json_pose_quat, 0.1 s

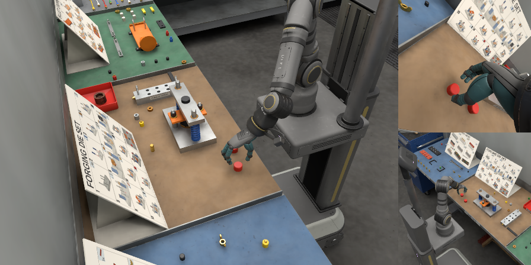R 389 208 44, -1 0 -100, 97 -24 -1, 42, tips 13 12 105, 20 66 105, 5 67 105. Base. Camera 692 847 825, -20 -70 -69, -94 33 -5
{"arm": {"position": [0.389, 0.208, 0.044], "rotation": [0.002, -0.787, -0.617, 0.004], "gripper": 0.042, "thumb": [0.013, 0.012, 0.105], "index": [0.020, 0.066, 0.105], "middle": [0.005, 0.067, 0.105]}, "base": [0.000, 0.000, 0.000]}

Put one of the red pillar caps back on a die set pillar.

{"arm": {"position": [0.389, 0.208, 0.039]}}
